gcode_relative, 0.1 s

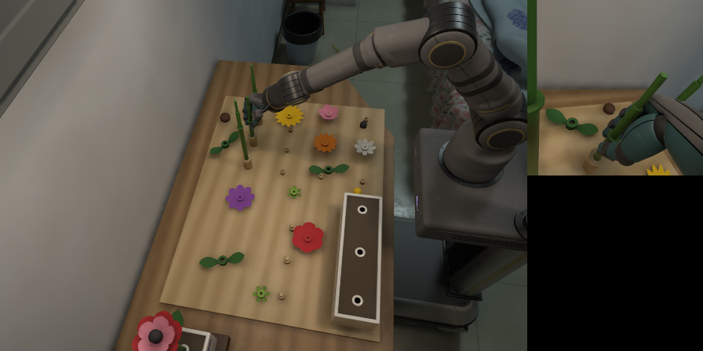R 622 -41 106, 26 22 -94, 65 -76 0, 6, tips 13 27 105, 18 45 105, 3 46 105. Base. Camera 411 587 878, 16 -51 -85, -98 -18 -7

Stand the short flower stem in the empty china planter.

G91 G1 X-0.1 Y-0.4 Z13.5 A0.0 B0.0 C0.0 S2.3
